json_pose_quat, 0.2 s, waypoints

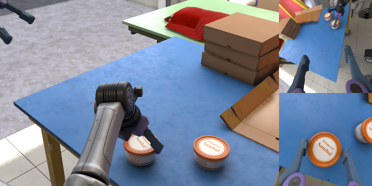R 563 -324 62, 47 6 -88, 16 -99 1, 97. L 459 59 305, 44 -61 -66, -88 -45 -17, 100. Camera 71 -792 619, 62 60 -52, 70 -72 1
{"right": {"position": [0.563, -0.324, 0.062], "rotation": [0.013, -0.966, -0.080, -0.245], "gripper": 0.097}, "left": {"position": [0.459, 0.059, 0.305], "rotation": [0.146, 0.758, -0.504, 0.387], "gripper": 0.100}}

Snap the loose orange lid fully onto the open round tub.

{"right": {"position": [0.563, -0.324, 0.063], "gripper": 0.088}}
